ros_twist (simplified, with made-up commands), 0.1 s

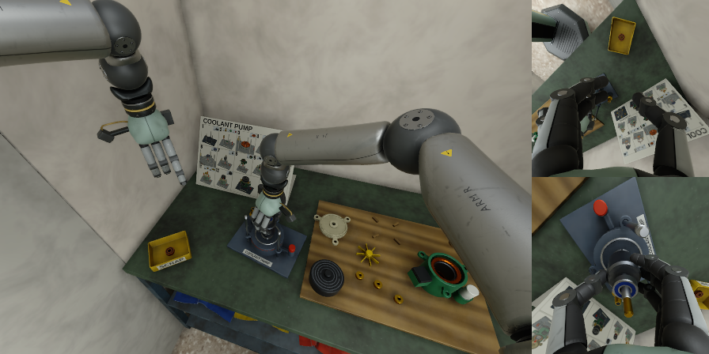R 575 -21 971, -3 5 -100, -65 76 6, 42, tips 0 -26 144, 23 22 146, 0 34 147, -23 24 146. L 589 251 1224, 0 0 -100, 87 49 0, 35, tips 0 27 145, 23 -26 146, 0 -26 146, -23 -103 129. Base. Head -1 45. Camera 138 0 1623, 70 -1 -71, -2 -100 0

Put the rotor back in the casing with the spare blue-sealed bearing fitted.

right_twist: {linear: {x: 0.000, y: 0.000, z: 0.000}, angular: {x: 0.00, y: 0.00, z: 0.00}}
right_gripper: {position: 0.028}
right_thumb: {thumb_x: 0.000, thumb_y: 0.000, thumb_z: 0.000}
right_index: {index_x: 0.000, index_y: 0.000, index_z: 0.000}
right_middle: {middle_x: 0.000, middle_y: 0.000, middle_z: 0.000}
right_ring: {ring_x: 0.000, ring_y: 0.000, ring_z: 0.000}
left_twist: {linear: {x: 0.000, y: 0.000, z: 0.000}, angular: {x: 0.00, y: 0.00, z: 0.00}}
left_gripper: {position: 0.035}
left_thumb: {thumb_x: 0.000, thumb_y: 0.000, thumb_z: 0.000}
left_index: {index_x: 0.000, index_y: 0.000, index_z: 0.000}
left_middle: {middle_x: 0.000, middle_y: 0.000, middle_z: 0.000}
left_ring: {ring_x: 0.000, ring_y: 0.000, ring_z: 0.000}
cmd_vel: {linear: {x: 0.000, y: 0.000}, angular: {z: 0.00}}
head: {pan: 0.00, tilt: 0.00}
